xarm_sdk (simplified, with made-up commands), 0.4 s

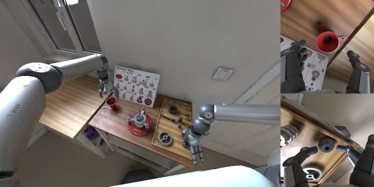R 290 -343 23, -11 0 -99, -99 -11 11, 47, tips 0 -33 129, 23 102 129, 0 31 131, -23 103 129. L 687 168 145, 1 0 -100, 4 100 0, 113, tips 0 66 145, 23 -65 147, 0 -65 147, -23 -65 147. Base. Camera 137 -12 699, 70 -9 -71, -13 -99 0
right.set_servo_cartesian([289.9, -343.0, 23.2, 173.8, 0.7, -83.5])
right.set_gripper_position(314)
right.move_thumb(0.0, -33.1, 128.7)
right.move_index(23.0, 102.3, 129.3)
right.move_middle(0.0, 31.1, 130.7)
right.move_ring(-23.0, 102.6, 129.2)
left.set_servo_cartesian([686.6, 167.7, 145.2, -179.9, 0.4, 177.9])
left.set_gripper_position(765)
left.move_thumb(0.0, 66.4, 145.3)
left.move_index(23.0, -64.7, 147.0)
left.move_middle(0.0, -64.8, 146.6)
left.move_ring(-23.0, -65.0, 146.7)
base.move(0.0, 0.0, 0.0)

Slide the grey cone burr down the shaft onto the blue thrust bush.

right.set_servo_cartesian([290.1, -342.9, 20.4, 174.2, 0.6, -84.0])
right.set_gripper_position(290)
right.move_thumb(0.0, -30.6, 128.7)
right.move_index(23.0, 101.6, 130.1)
right.move_middle(0.0, 27.6, 130.7)
right.move_ring(-23.0, 102.6, 129.4)
left.set_servo_cartesian([686.4, 168.1, 145.1, -179.9, 0.4, 177.9])
left.set_gripper_position(769)
left.move_thumb(0.0, 66.7, 145.2)
left.move_index(23.0, -64.3, 146.7)
left.move_middle(0.0, -65.6, 146.3)
left.move_ring(-23.0, -65.2, 147.1)
